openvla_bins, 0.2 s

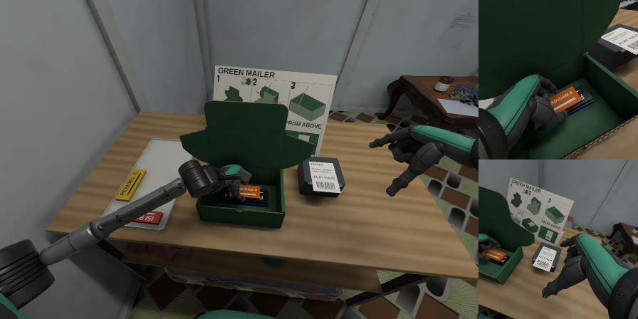R 295 11 407, -40 53 75, 12 -78 61, 72, tips 15 -12 123, 16 106 124, 6 43 74, -10 40 66, -21 39 60. L 13 99 607, 36 69 62, -21 71 -67, 25, tips 16 -24 124, 15 -82 126, 7 -45 63, -10 -43 56, -22 -42 51. Base. Head 7 41. Camera 556, -1 -68 -73

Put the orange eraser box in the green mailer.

128 128 128 128 128 128 189 128 128 128 128 128 128 128 128 128 128 128 128 128 128 128 128 128 128 128 128 128 74 128 131 128 128 126 128 128 128 129 128 128 128 128 128 128 128 128 128 128 128
